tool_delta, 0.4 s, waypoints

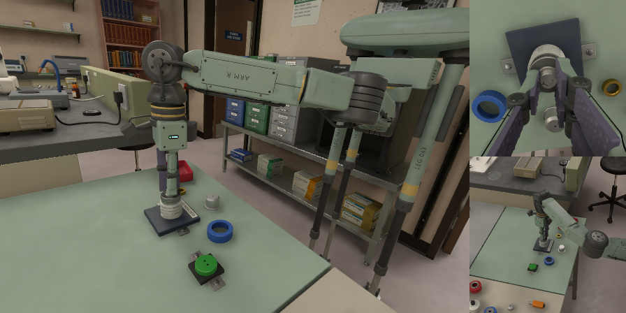R -125 247 444, -1 100 -1, -44 0 90, 15. Camera 333, 2 36 93, 100 -6 0

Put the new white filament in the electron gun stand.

R500500508500499501485
